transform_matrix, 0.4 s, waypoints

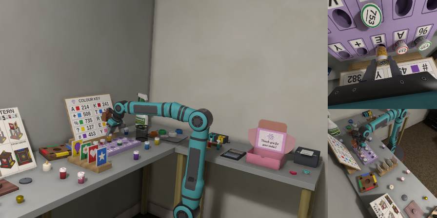R 631 224 1026, 41 14 -90, -32 95 0, 34. Camera -1062 1256 1609, 73 -65 -19, -66 -75 7
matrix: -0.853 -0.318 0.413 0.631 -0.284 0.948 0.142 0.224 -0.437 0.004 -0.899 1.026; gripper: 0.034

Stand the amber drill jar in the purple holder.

matrix: -0.853 -0.318 0.413 0.631 -0.285 0.948 0.142 0.223 -0.437 0.004 -0.900 1.022; gripper: 0.028
